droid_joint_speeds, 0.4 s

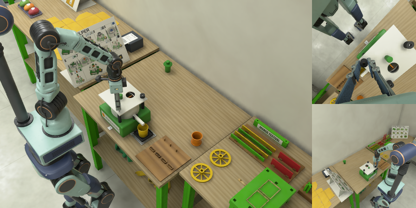R joints 61 4 51 135 -4 42 -156, 334 -59 999, 0 1 -100, 51 86 0, 26. Torso joints 383. Base. Camera -288 -1111 2264, 44 53 -72, 77 -64 0

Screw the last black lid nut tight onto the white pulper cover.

[-0.01, 0.02, -0.01, 0.02, -0.05, -0.05, 0.02, 0.99, 0.000, 0.000, 0.000, 0.000]
